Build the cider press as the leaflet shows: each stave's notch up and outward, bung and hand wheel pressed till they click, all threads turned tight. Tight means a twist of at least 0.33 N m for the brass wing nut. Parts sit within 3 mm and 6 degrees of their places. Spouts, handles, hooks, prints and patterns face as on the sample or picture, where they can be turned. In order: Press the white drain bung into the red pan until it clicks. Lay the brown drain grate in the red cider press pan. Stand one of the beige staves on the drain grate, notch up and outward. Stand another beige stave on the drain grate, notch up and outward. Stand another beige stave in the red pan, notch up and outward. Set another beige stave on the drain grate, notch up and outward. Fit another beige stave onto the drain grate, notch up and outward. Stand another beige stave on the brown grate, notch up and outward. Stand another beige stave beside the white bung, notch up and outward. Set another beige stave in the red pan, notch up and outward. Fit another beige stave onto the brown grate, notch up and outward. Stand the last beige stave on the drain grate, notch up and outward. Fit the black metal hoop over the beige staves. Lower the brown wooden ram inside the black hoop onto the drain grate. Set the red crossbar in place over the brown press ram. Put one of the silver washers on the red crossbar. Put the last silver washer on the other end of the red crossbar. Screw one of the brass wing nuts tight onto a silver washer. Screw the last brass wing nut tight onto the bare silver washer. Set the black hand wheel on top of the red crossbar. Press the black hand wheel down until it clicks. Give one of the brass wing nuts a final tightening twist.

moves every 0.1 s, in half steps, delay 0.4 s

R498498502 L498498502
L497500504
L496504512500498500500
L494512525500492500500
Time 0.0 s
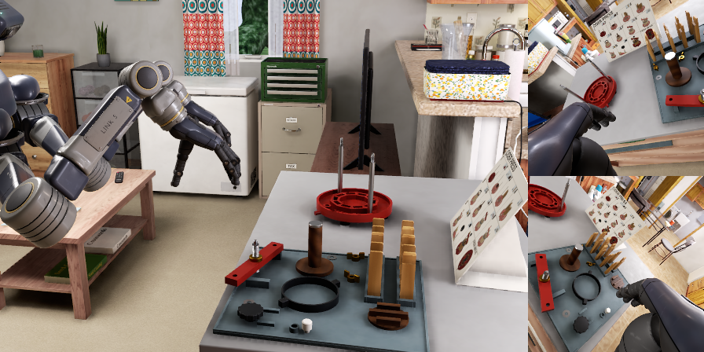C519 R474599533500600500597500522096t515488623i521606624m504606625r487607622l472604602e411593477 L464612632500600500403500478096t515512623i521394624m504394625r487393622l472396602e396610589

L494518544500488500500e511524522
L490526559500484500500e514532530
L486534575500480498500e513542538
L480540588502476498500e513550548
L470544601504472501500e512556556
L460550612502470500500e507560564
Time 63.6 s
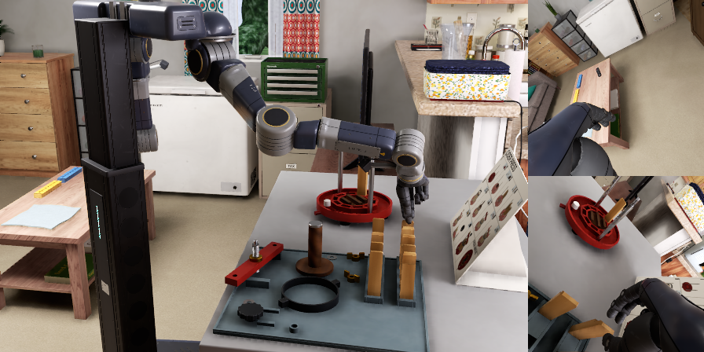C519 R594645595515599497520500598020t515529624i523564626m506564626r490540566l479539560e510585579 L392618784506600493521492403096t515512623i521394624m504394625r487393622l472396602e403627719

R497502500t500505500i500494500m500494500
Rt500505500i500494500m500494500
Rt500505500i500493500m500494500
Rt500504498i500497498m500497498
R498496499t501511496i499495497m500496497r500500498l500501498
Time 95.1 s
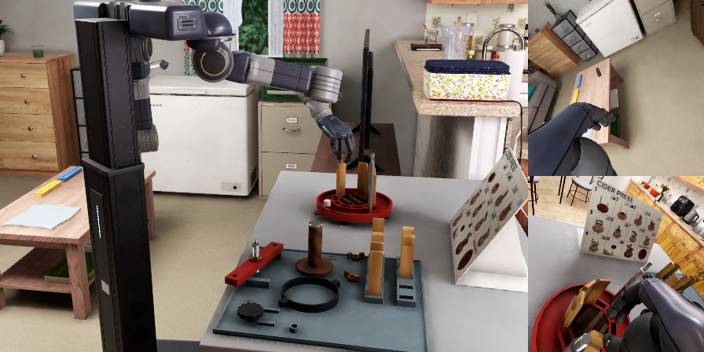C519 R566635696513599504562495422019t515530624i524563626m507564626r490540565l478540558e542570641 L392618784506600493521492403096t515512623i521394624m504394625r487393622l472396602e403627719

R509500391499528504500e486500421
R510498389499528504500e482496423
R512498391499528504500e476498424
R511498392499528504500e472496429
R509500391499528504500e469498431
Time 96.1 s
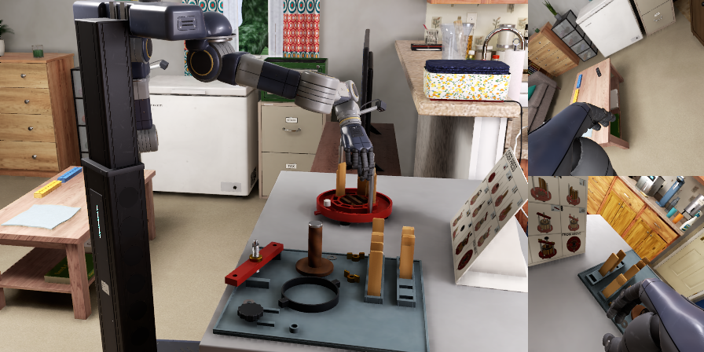C519 R572632637505600499515498401019t515530624i524563626m507564626r490540566l479539560e535567599 L392618784506600493521492403096t515512623i521394624m504394625r487393622l472396602e403627719

R510526401502526504500e472506470
R506536416500522503500
R504540446500514500500
R500536476
R497522493
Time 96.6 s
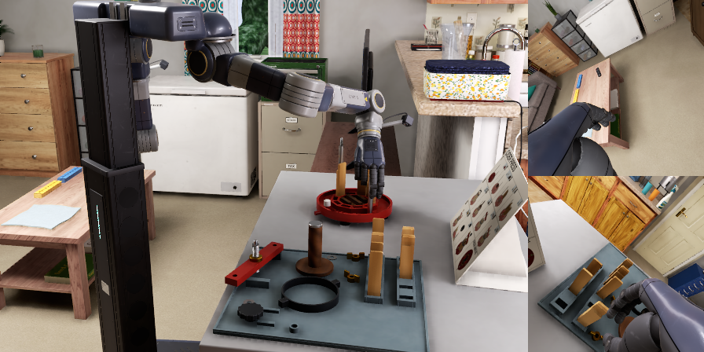C519 R576635608501600500488500401019t515530624i524563626m507564626r490540566l479539560e525565584 L392618784506600493521492403096t515512623i521394624m504394625r487393622l472396602e403627719

hold
hold
hold
hold
R499498502
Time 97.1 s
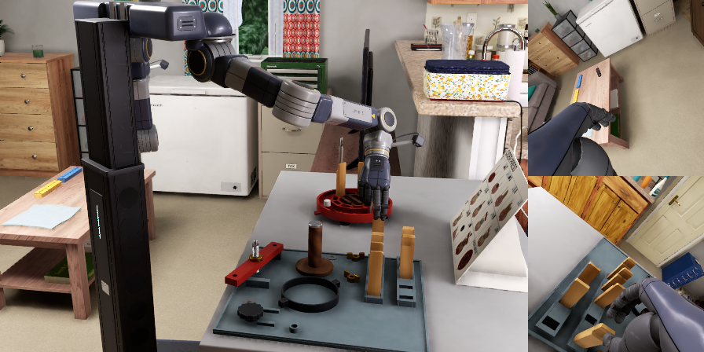C519 R577644598500600500480500402019t515530624i524564626m507564626r490540566l479539560e522570582 L393618784506600493521492403096t515512623i521394624m504394625r487393622l472396602e403627719

R498496503
hold
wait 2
R497510500
R496520502
R496524502
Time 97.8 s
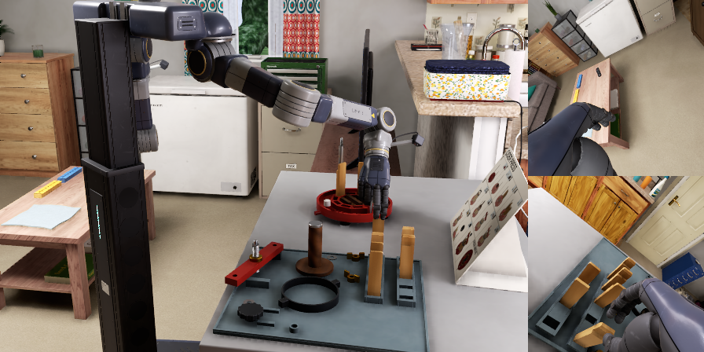C519 R577643598500600500480500402019t515530624i524564626m507564626r490540566l479539560e522570582 L392618784506600493521492403096t515512623i521394624m504394625r487393622l472396602e403627719

R497520500t500503501i500495500m499495500
R497516500t500504501m499494500
R498508499t500504500i500494500m500494500e503498502
R497502498t500506500i500494500m500494500
Rt500506500i500494500m500494500
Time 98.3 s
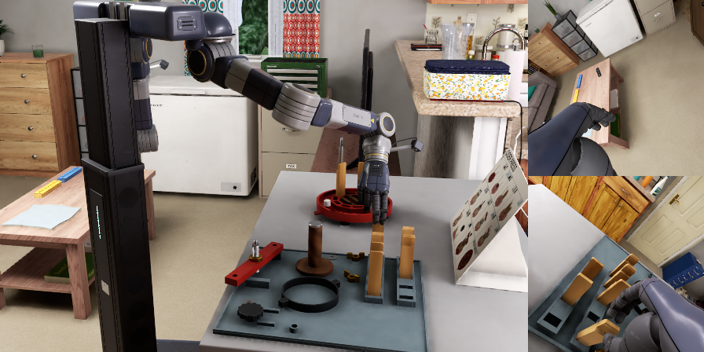C519 R576648598500600500480500402019t515530624i524563626m507564626r490540566l479539560e522572583 L392618784506600493521492403096t515512623i521394624m504394625r487393622l472396602e403627719

Rt500505500i500494500m500494500
Rt501504499i499497499m500498499
R497498500t501511496i498495498m500496497r500500498l500501498
R499484502t502518493i498493496m499493495r500500497l501500497
R497468500t502519492i498491496m499492495l501501497
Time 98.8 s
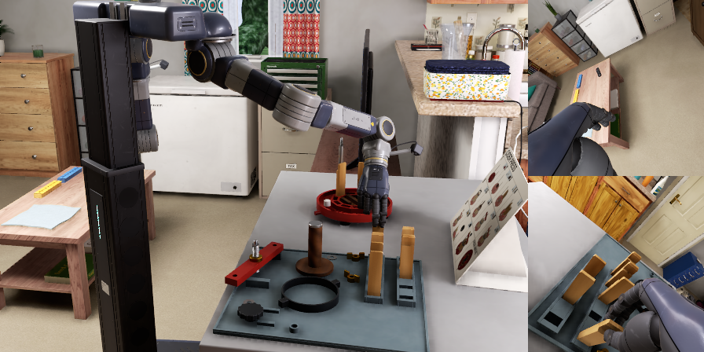C519 R576649598500600500480500402005t515535625i524555626m506556626r490540566l479539560e522572583 L392618784506600493521492403096t515512623i521394624m504394625r487393622l472396602e403627719

R497460500t502519493i498490496m499491496r500500497l501501497
R497464500r500500497
R498478499r500500497l500500498
Rr500500497l500500498
hold
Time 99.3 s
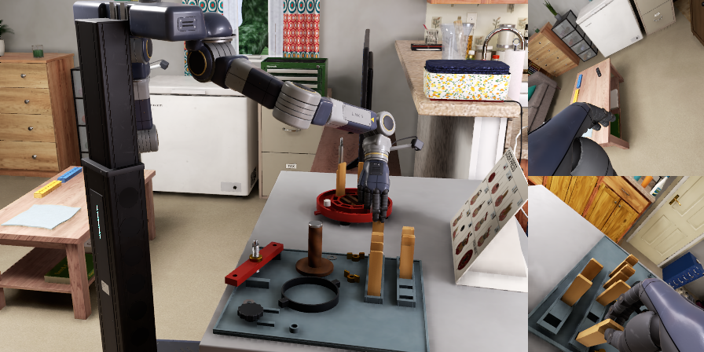C519 R576645598500600500480500402003t515537624i524554626m506555625r490540564l479539557e522571582 L393618784506600493521492403096t515512623i521394624m504394625r487393622l472396602e403627719

Rr500501497l500501498
R497494500
R497480505
R498464513r500501498l500501498e508482503
R498454538500498500500e518478513
R495452565500496500500e526474521
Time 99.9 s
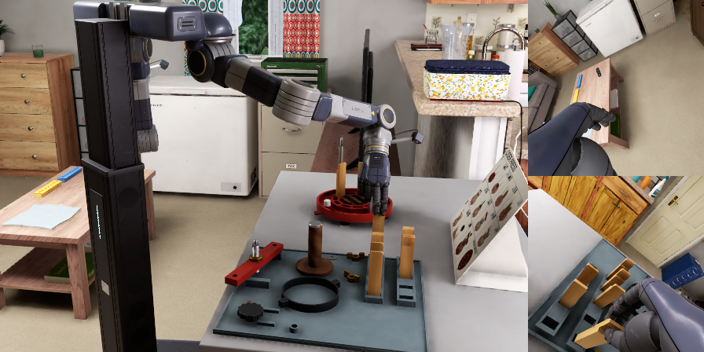C519 R576642598500600500480500402003t515537624i524554626m506555626r490541559l479540553e522569581 L392618784506600493521492403096t515512623i521394624m504394625r487393622l472396602e403627719

R495460585500494500500r499501499e541470539
R494474597499494502500e547462551
R495484600499494502500e549466562
R495490600500494500500e548468571
R495494600500494500500e542478575
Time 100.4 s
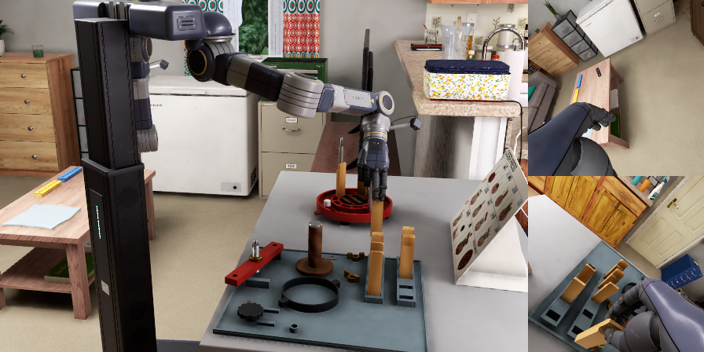C519 R576633606500600500482500402003t515537624i524554626m506555626r490542556l478542551e525564584 L392618784506600493521492403096t515512623i521394624m504394625r487393622l472396602e403627719

R495496600500494500500e539480582
R495496600500492500500e534484583
R497496601500492500500e527494586 Le501502506
R497498601500494500500e522490592
R495498600500494500500e515488592
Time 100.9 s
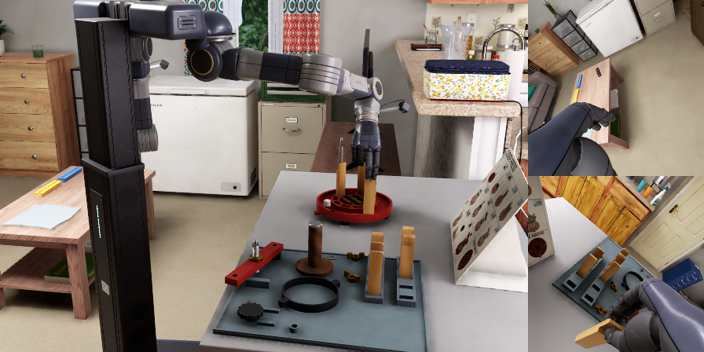C519 R576629631500600499487499401003t515537624i524554626m506555626r490543556l478542551e537556601 L393618784506600493521492403096t515512623i521394624m504394625r487393622l472396602e403626719

R496498598500494500500
R495498600500494500500
R495500600500492500500
R496502598500492500500
R496508598501494498500
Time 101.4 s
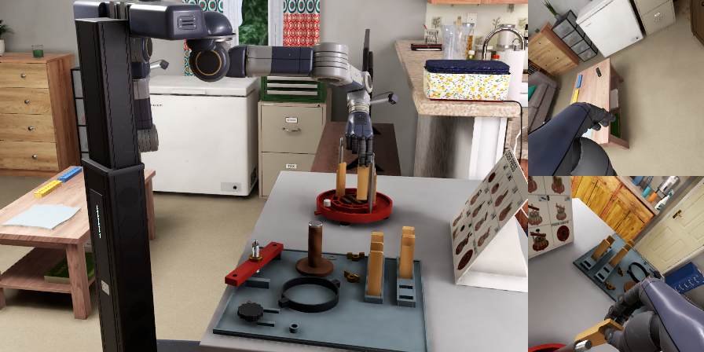C519 R575628661500600498494498400003t515537624i524554626m506555626r490543556l478542551e544553625 L392618784506600493521492403096t515512623i521394624m504394625r487393622l472396602e403627719

R496514595501494498500e472518608
R495526585500494500500e461526605
R496536571500494500500e454536595
R497538542e461532568
R498532516
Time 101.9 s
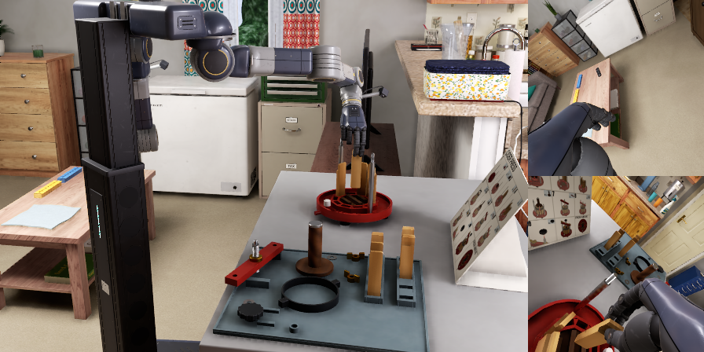C519 R575629689500600498500498400003t515537624i524554626m506555626r490543556l478542551e542557651 L392618784506600493521492403096t515512623i521394624m504394625r487393622l472396602e403627719

R500518500
hold
R501500496501500498500
R500498497
hold
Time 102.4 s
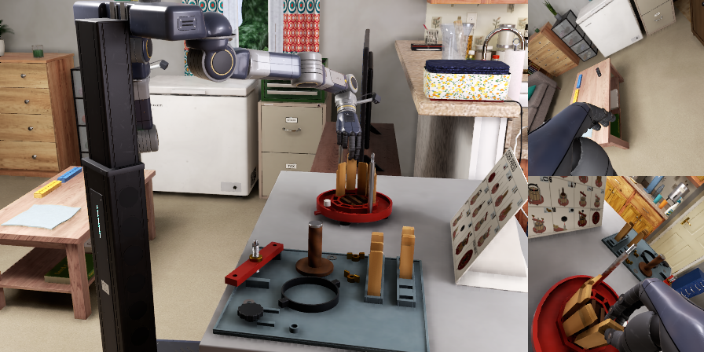C519 R574638705499600497503497400003t515537624i524554626m506555626r490543556l478542551e533565672 L392618784506600493521492403096t515512623i521394624m504394625r487393622l472396602e403627719

R497498498
R497500498500498500500
R495504497
R496508495
R498510496
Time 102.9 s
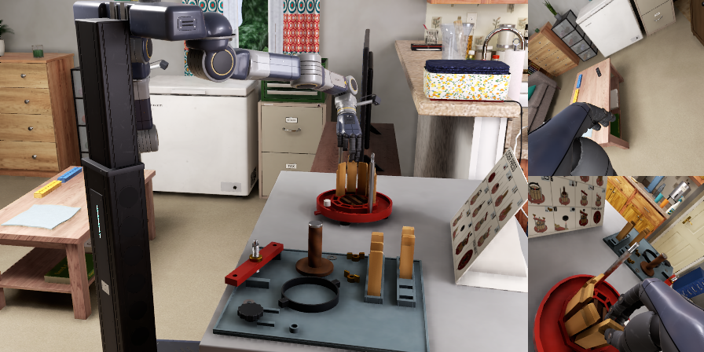C519 R574639705500600497504497400003t515537624i524554626m506555626r490543556l478542551e533565672 L392618784506600493521492403096t515512623i521394624m504394625r487393622l472396602e403627719

R498510499
R498510499
hold
hold
hold
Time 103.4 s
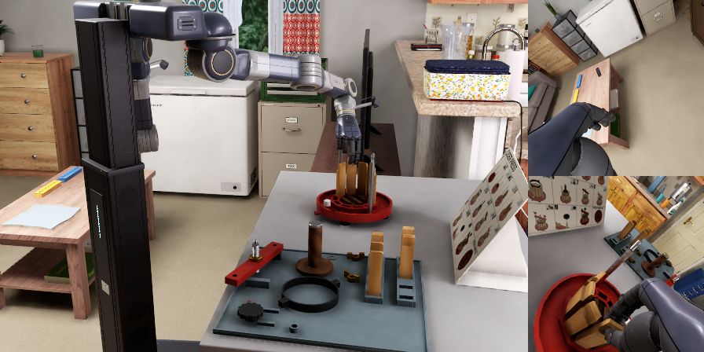C519 R574641704500600497504497400003t515537624i524554626m506555626r490543556l478542551e532566672 L392618784506600493521492403096t515512623i521394624m504394625r487393622l472396602e403627719

hold
R498500496
hold
R496500495
R498498496
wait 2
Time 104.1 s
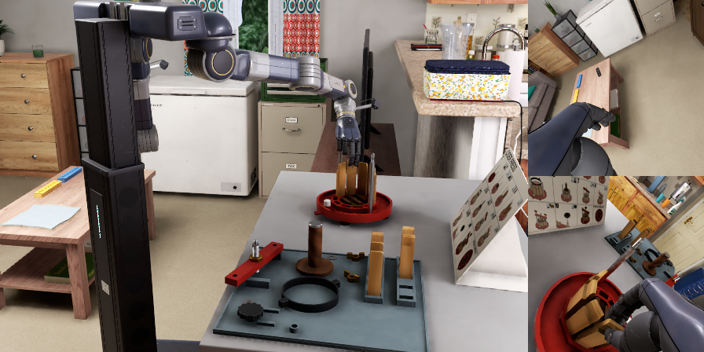C519 R574643704500600497504497400003t515537624i524554626m506555626r490543556l478542551e532567673 L392618784506600493521492403096t515512623i521394624m504394625r487393622l472396602e403627719

R498504496
R498508496t501513496i499493498m500493497
R497508498t500505499i500498499m500498499
Rt500499500i500501500m500501500
Rt500498500i500503500m499502500
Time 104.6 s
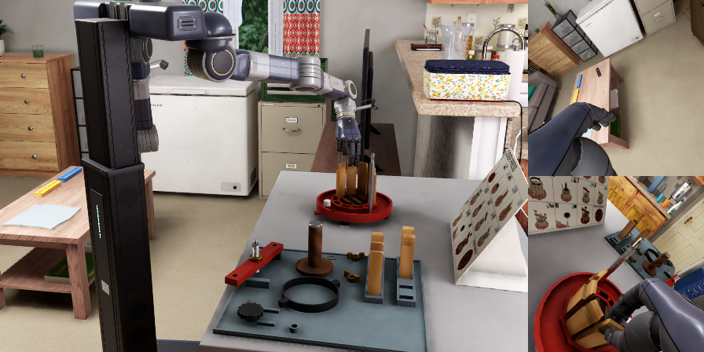C519 R574643704500600497504497400003t515537624i524554626m506555626r490543556l478542551e532567672 L392618784506600493521492403096t515512623i521394624m504394625r487393622l472396602e403627719

Rt500497500i500503500m500503500
Rt500496500i499504500m500504500
Rt500495500i499507500m500507500r500500503l500498504
Rt501497500i500506500r500499504l500499503
Rr500498507l501498506
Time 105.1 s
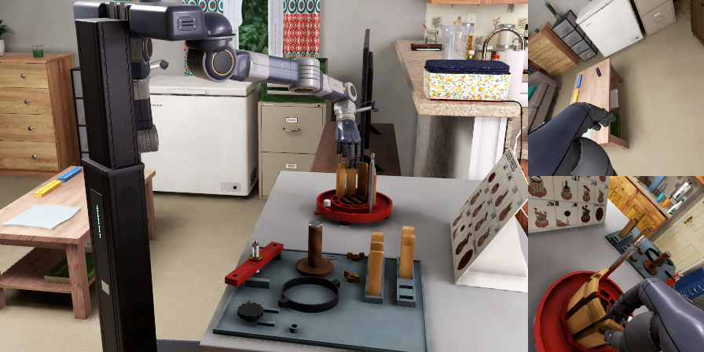C519 R574644704500600497504497400006t514535625i524556626m506556626r490543556l478542551e531568673 L392618784506600493521492403096t515512623i521394624m504394625r487393622l472396602e403627719

Rr500499504
R498492496r500501504l500500503
R499474494r500500502l500500502
R499456484r500500502
R496442460500502500500
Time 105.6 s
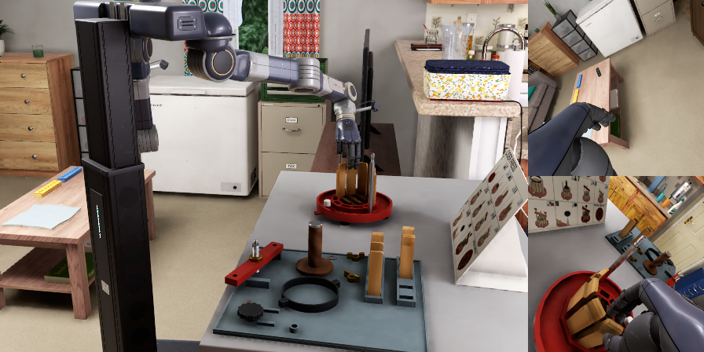C519 R574644704500600497504497400018t515530625i524563626m506564626r490541560l478540554e531568673 L392618784506600493521492403096t515512623i521394624m504394625r487393622l472396602e403627719

R496446433500504500500r500499501l501500501e544452418
R496468409502504501500r500499501
R495490398500504503500
R494498395499506502500r500500501
R494498395500506500500
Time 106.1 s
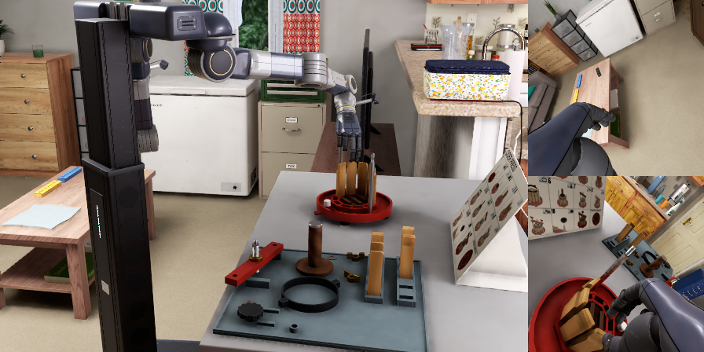C519 R574636701500600497504497400019t515530625i524564626m506564626r490541565l478539558e537563665 L392618784506600493521491403096t515512623i521394624m504394625r487393622l472396602e403627719

R494498395500506500500e506486406
R496500396500506500500e498484410 Le500502503
R495500398e491486410
R494498395500504500500e486486413
R494498395500506500500e480486414
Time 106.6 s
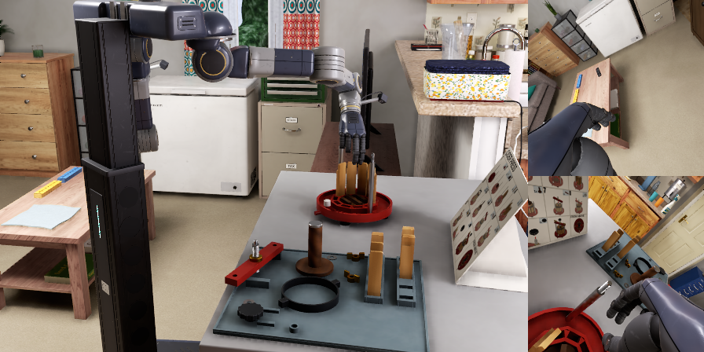C519 R573632674500600498499498400019t515530625i524564626m506564626r490540566l479539559e545556636 L392618784506600493521492403096t515512623i521394624m504394625r487393622l472396602e403627719

R494498395500506500500e473486417
R496500396500506500500e470488422
R496498396500506500500e465482426
R495498398500506500500
R493498397500506500500
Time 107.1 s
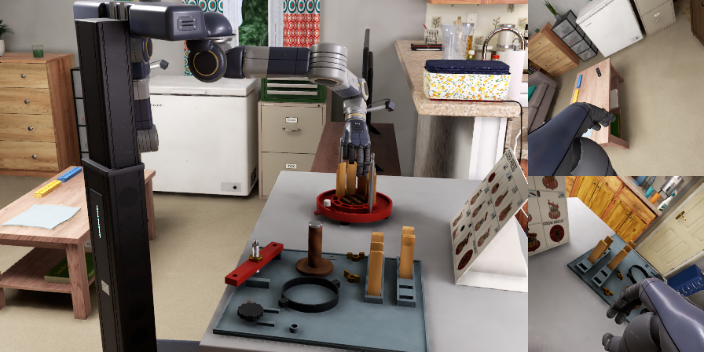C519 R572632646500600498494498400019t515530625i524564626m506564626r490540566l479539559e541552611 L392618784506600493521492403096t515512623i521394624m504394625r487393622l472396602e403627719

R493498397500504500500
R495500398500504500500e457484447
R495498398500506500500e456484451
R496498396500506500500e457486457
R494500395500506500500
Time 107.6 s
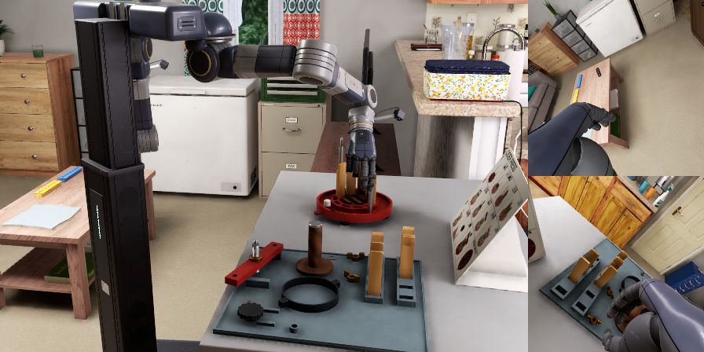C519 R571632617500600499489499401019t515530625i524564626m506564626r490540566l479539559e531548590 L392618784506600493521492403096t515512623i521394624m504394625r487393622l472396602e403627719

R493504397500506500500
R495510398
R494518402500504500500e470508476
R494530412500504497500e480514483
R496540433500504497500 Le499502502
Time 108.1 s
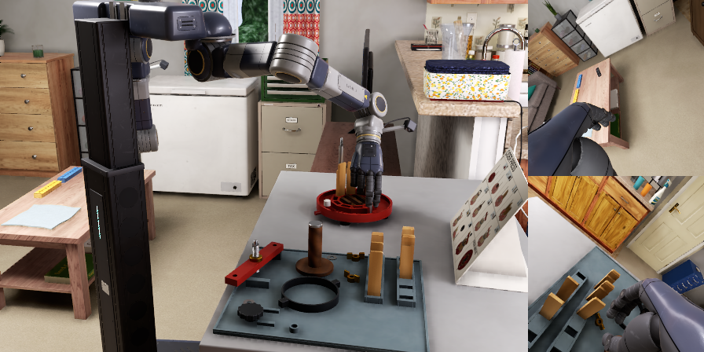C519 R570632589500600500484500401019t515530625i524564626m506564626r490540566l479539559e519544577 L392618784506600493521492403096t515512623i521394624m504394625r487393622l472396602e403627719

R495540462
R497528488
R498512499
hold
hold
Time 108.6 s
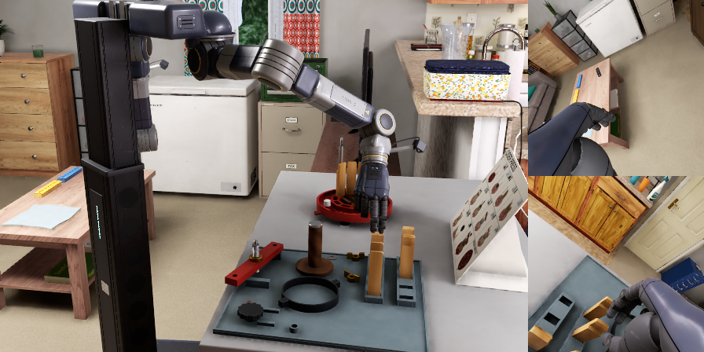C519 R569639564500600500480500402019t515530625i524564626m506564626r490540566l479539559e511548570 L392618784506600493521492402096t515512623i521394624m504394625r487393622l472396602e403626718

hold
hold
hold
R496496502
hold
hold
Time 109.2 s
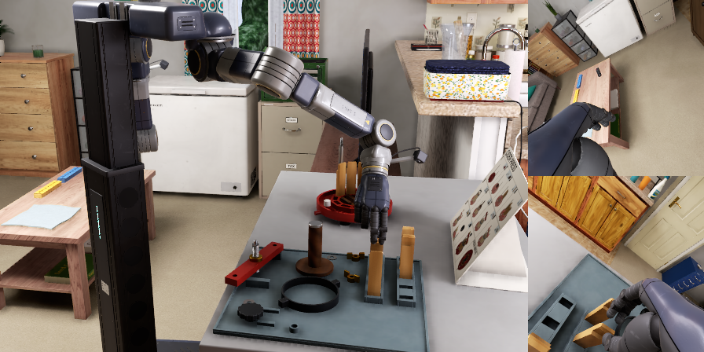C519 R569643562500600500480500402019t515530625i524564626m506564626r490540566l479539559e511551570 L392618784506600493521492403096t515512623i521394624m504394625r487393622l472396602e403627719

R497498500
L497500500
R497502500
R497514500
R499522502500498500500
R498522503
R497518500t500506500i500494500m500494500
R497514500e507504505
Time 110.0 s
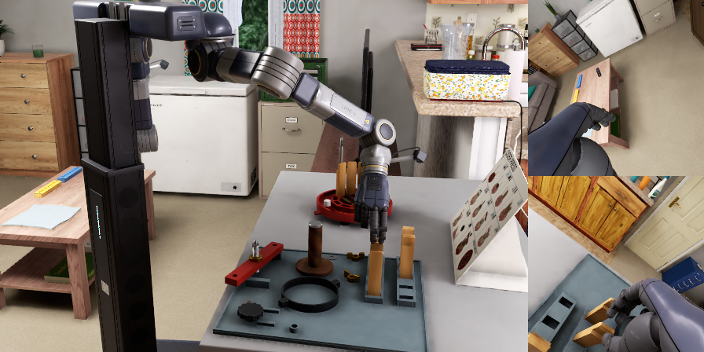C519 R569644563500600500480500402019t515530625i524564626m506564626r490540566l479539559e511551570 L392618784506600493521492403096t515512623i521394624m504394625r487393622l472396602e403627719

R497508500t500506499i500493499m500494499
Rt500506499i500493499m500494499
Rt500505500i500494500m500494500
Rt500499500i499500500m500497500
Rt500506498i499498499m500499499r500500499
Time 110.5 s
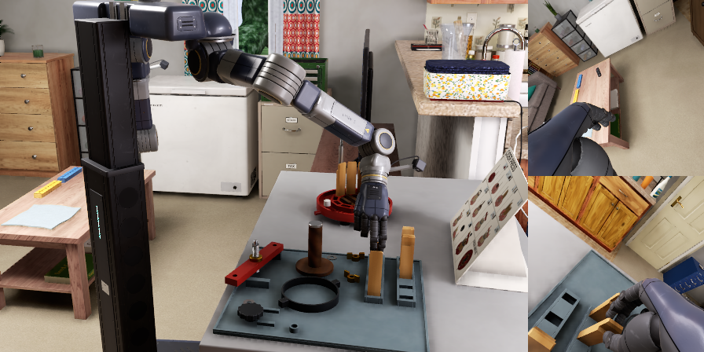C519 R569649563500600500481500402014t515532625i524561626m506561626r490540566l479539559e512554571 L393618784506600493521492403096t515512623i521394624m504394625r487393622l472396602e403627719

R497494500t501513495i498496498m500496497r500500497l500500498
R497478500t502519493i498492497m500494496
R497462500t502517494r500500497l501500497
R496460499i498490496m499492496r500500497
R496468499l501501498
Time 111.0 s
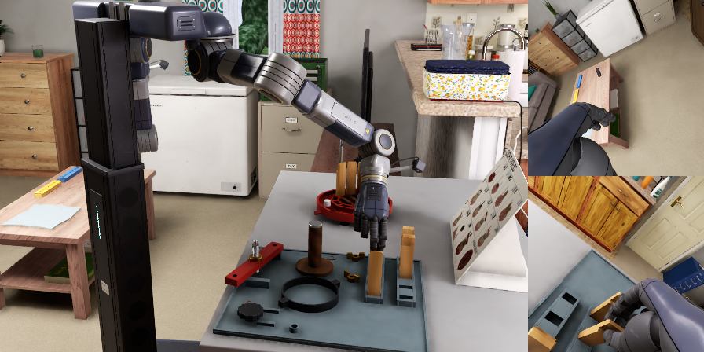C519 R569649563500600500481500402005t515535625i524556626m506555626r490540566l479539559e513554571 L392618784506600493521492403096t515512623i521394624m504394625r487393622l472396602e403627719

R497482500r500500497l500500498
hold
Ri499491497r500501497l500500498
hold
Rr500501497l500501498
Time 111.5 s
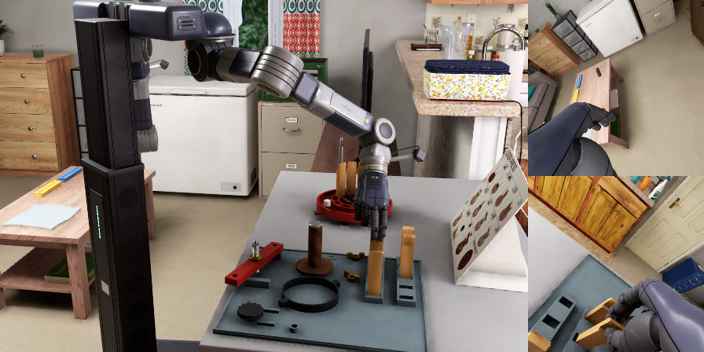C519 R569643563500600500481500402003t515538624i523556625m506556625r490540562l479540556e511550570 L392618784506600493521492403096t515512623i521394624m504394625r487393622l472396602e403627719

hold
R497486500500504500500
R497470500500512500500r500501499l500501499
R498450499500522500500e504472505
R497432500500530500500
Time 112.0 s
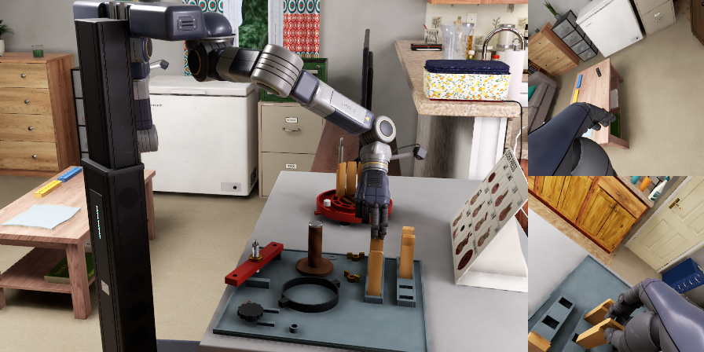C519 R569642563500600500481500402003t515538624i524555626m506556625r490541558l479540553e511550570 L393618784506600493521492403096t515512623i521394624m504394625r487393622l472396602e403627719

R498420503500534500500
R496416509500534500500
R495420531498528499500e510460514
R492432559499516502500
R491456585499498502500
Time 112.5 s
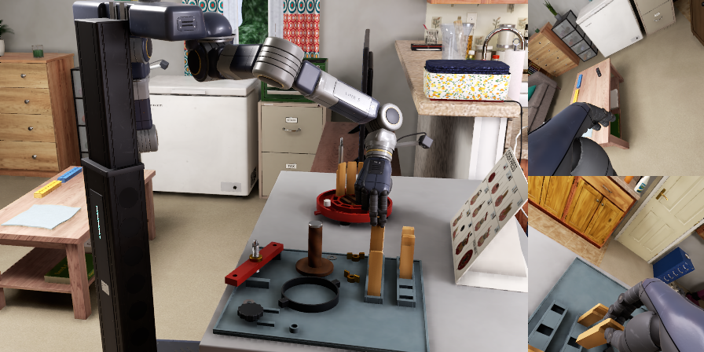C519 R569632563500600500466500406003t515538624i524555626m506556625r490542556l478542551e511545571 L393618784506600493521492403096t515512623i521394624m504394625r487393622l472396602e403627719

R490482599500482500500
R490502603500472500500
R490510603500468500500e529496525
R491512605500466500500e536496533
R491512605500466500500
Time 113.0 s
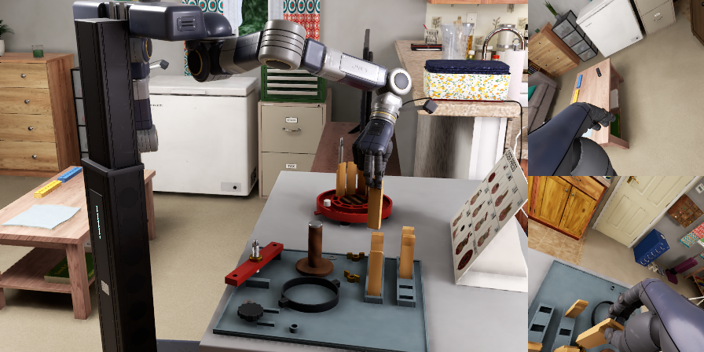C519 R568613575500600499450499414003t515538624i524555626m506556625r490542556l478542551e514536574 L392618784506600493521492403096t515512623i521394624m504394625r487393622l472396602e403627719

R490512603500466500500
R491512602500466500500
R491514602500468500500e544510551
R490514603500468500500e546508560
R490512603500466500500
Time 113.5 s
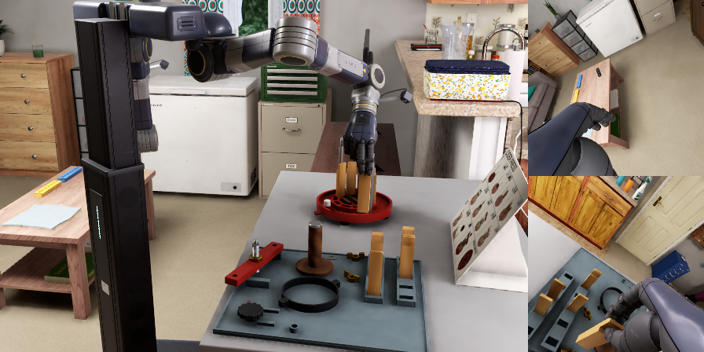C519 R567616603500600498477498403003t515538624i524555626m506556625r490542556l478542551e522536581 L392618784506600493521492403096t515512623i521394624m504394625r487393622l472396602e403627719

R491512605500466500500
R493512603500466500500
R491512602501468498500e534514573
R491512602501468498500e529508580
R491512602500466500500
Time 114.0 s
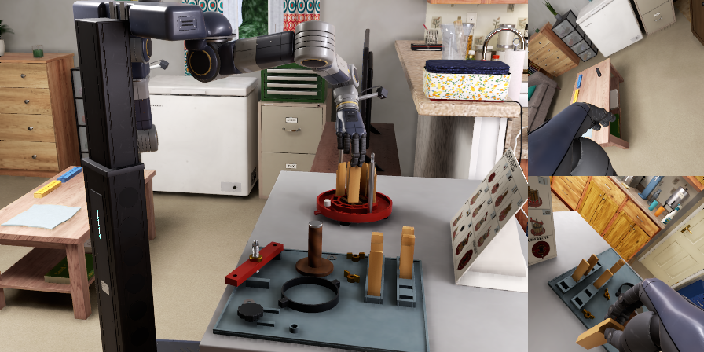C519 R565619629501600497505497400003t515538624i524555626m506556625r490542556l478542551e534539596 L392618784506600493521492403096t515512623i521394624m504394625r487393622l472396602e403627719

R491512602500466500500
R491514599501466498500
R490516589501464498500e508512567
R493516579500464500500e504506560
R494518567500464500500e501504550
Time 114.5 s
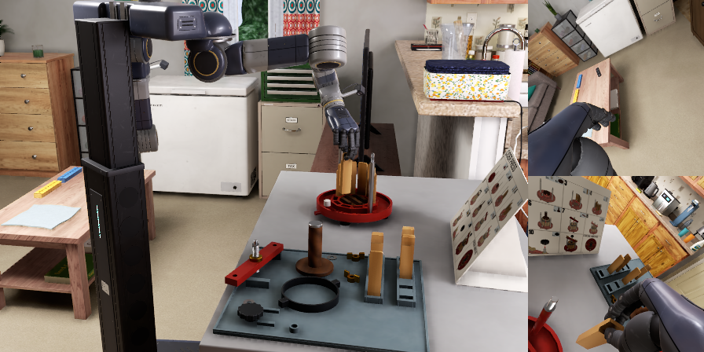C519 R563623660502600497539497408003t515538624i524555626m506556625r490542556l478542551e542543617 L392618784506600493521492403096t515512623i521394624m504394625r487393622l472396602e403627719

R495520558501464498500
R495520548501464498500
R495520538500464500500
R496522526500464500500
R497524518503464500500
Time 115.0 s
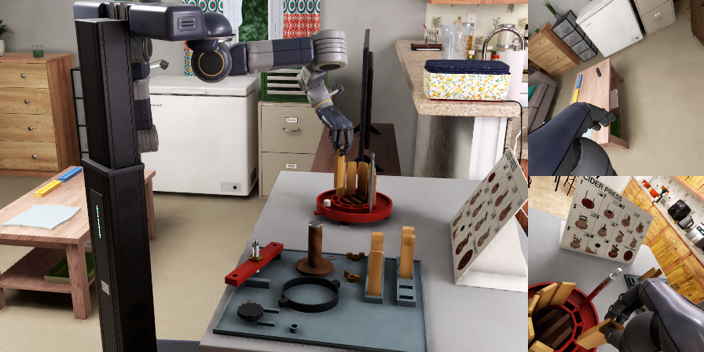C519 R561628684503600498567497426003t515538624i524555626m506556625r490542556l478542551e545546635 L392618784506600493521492403096t515512623i521394624m504394625r487393622l472396602e403627720

R499524509503464500500e500500493
R499522502501466498500
R498516499500474500500
R497512498500484500500
R500506497500492500500
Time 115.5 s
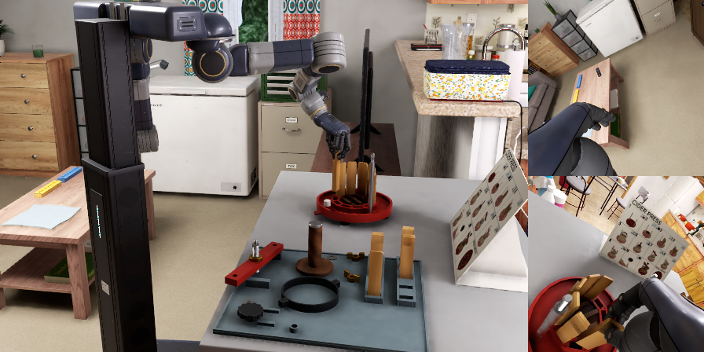C519 R561635694504600499588497453003t515538624i524555626m506556625r490542556l478542551e545549638 L392618784506600493521492403096t515512623i521394624m504394625r487393622l472396602e403627720

hold
Ri497490496r499501499
hold
hold
hold
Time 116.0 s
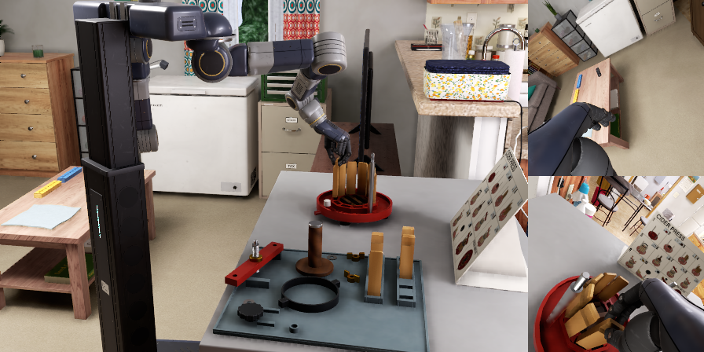C519 R561639694504600500596497473003t515538624i524555626m506556625r490542556l478542551e545549636 L392618784506600493521492403096t515512623i521394624m504394625r487393622l472396602e403627719

hold
R500500497
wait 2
R497500498503496500500
R497500498503494500500
R497500498
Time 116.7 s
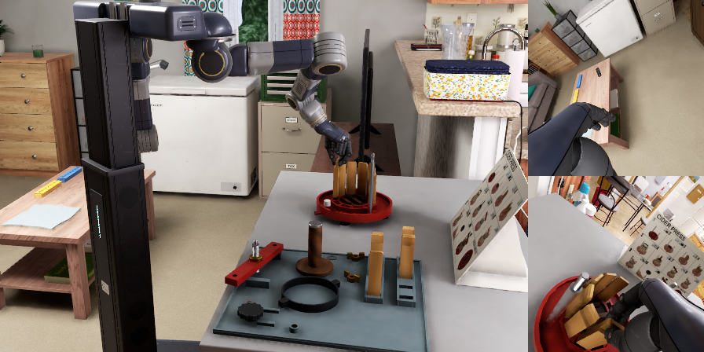C519 R561639694504600500596497473003t515538624i523555626m506556625r490543556l478542551e545549635 L392618784506600493521492403096t515512623i521394624m504394625r487393622l472396602e403627719

R498502499
R497508500
R497510500
R498512499
R498510499
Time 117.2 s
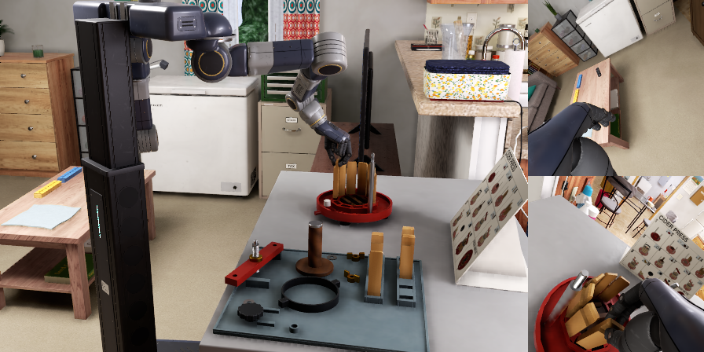C519 R561640694504600502597497475003t515538624i523555626m506556625r490543556l478542551e545549634 L392618784506600493521492403096t515512623i521394624m504394625r487393622l472396602e403627719

R498506499
hold
hold
hold
R498504499
